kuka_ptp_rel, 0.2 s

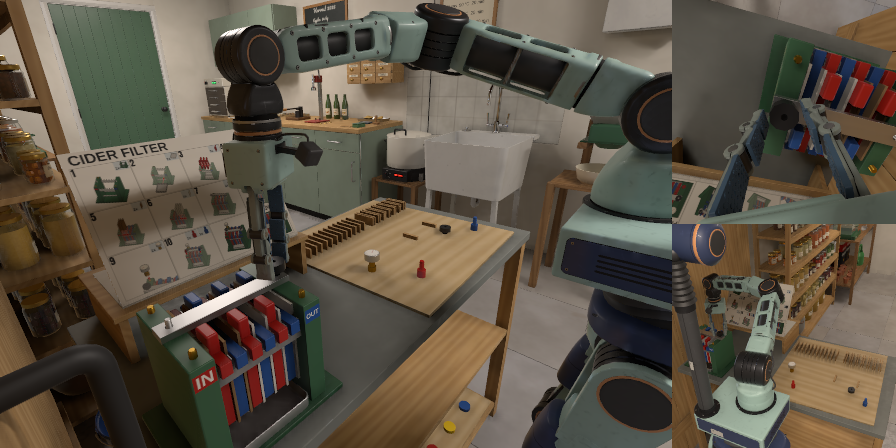R joints -10 69 78 79 -67 83 -123, 417 439 233, 1 0 -100, -49 87 0, 45. Torso joints 444. Base. Camera -2 723 486, 65 -66 -38, -72 -69 -4

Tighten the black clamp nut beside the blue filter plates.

PTP_REL {A1 0.00, A2 -0.03, A3 -0.01, A4 0.03, A5 0.02, A6 0.00, A7 -0.17}
GRIP(4.6)
